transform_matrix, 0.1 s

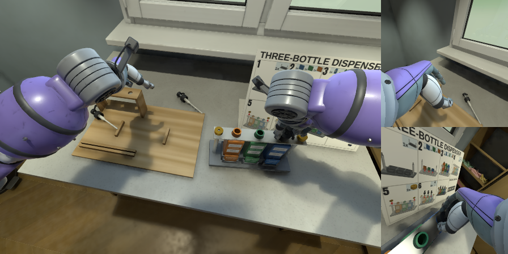R 438 -249 157, 1 0 -100, 37 -93 0, 27, tips 15 25 125, 25 66 125, 7 70 126, -10 43 55. L 541 156 244, 44 -45 -78, -71 -70 0, 26, tips 15 -18 125, 15 -75 125, 6 -43 74, -10 -40 66. Base. Head 3 54. Camera 148 4 573, 58 3 -81, 5 -100 0
right matrix: 0.928 0.372 0.008 0.438 0.372 -0.928 0.000 -0.249 0.008 0.003 -1.000 0.157; gripper: 0.027; thumb: 0.015 0.025 0.125; index: 0.025 0.066 0.125; middle: 0.007 0.070 0.126; ring: -0.010 0.043 0.055
left matrix: 0.546 -0.711 0.442 0.541 -0.555 -0.703 -0.446 0.156 0.628 -0.002 -0.779 0.244; gripper: 0.026; thumb: 0.015 -0.018 0.125; index: 0.015 -0.075 0.125; middle: 0.006 -0.043 0.074; ring: -0.010 -0.040 0.066
base: 0.000 0.000 0.000
head: 0.051 0.948

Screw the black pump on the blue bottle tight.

right matrix: 0.928 0.373 0.007 0.437 0.373 -0.928 0.001 -0.249 0.007 0.002 -1.000 0.157; gripper: 0.034; thumb: 0.015 0.020 0.125; index: 0.025 0.071 0.125; middle: 0.007 0.074 0.126; ring: -0.010 0.042 0.057
left matrix: 0.546 -0.711 0.442 0.541 -0.555 -0.703 -0.446 0.156 0.628 -0.002 -0.778 0.244; gripper: 0.027
head: 0.049 0.946
